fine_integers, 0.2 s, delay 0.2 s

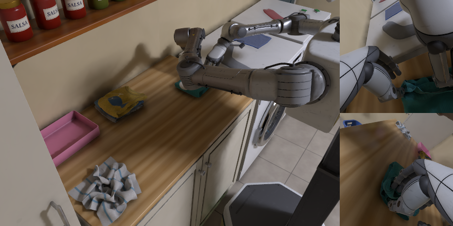R 595 -112 60, 13 10 -99, -5 99 10, 29, tips 15 28 134, 25 73 135, 7 73 135, -11 74 132. L 703 -104 59, -9 5 -100, -25 97 7, 29, tips 15 -28 134, 25 -73 135, 6 -74 135, -11 -74 131. Base. Camera -101 976 915, 50 -55 -67, -74 -67 0
59460,-11242,6010,-680,30063,1531,2920,1484,2793,13411,2493,7331,13522,668,7334,13540,-1124,7403,13159,70325,-10406,5873,3865,-30359,-908,2916,1486,-2814,13427,2473,-7343,13537,614,-7357,13509,-1137,-7400,13149,0,0,0

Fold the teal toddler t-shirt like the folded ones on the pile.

59310,-11953,8239,170,30222,1148,2939,1512,2765,13416,2490,7337,13520,665,7341,13537,-1121,7410,13156,70271,-10947,8201,4616,-30229,-936,2924,1506,-2840,13435,2469,-7294,13534,612,-7313,13504,-1134,-7406,13146,-8,-6,-1
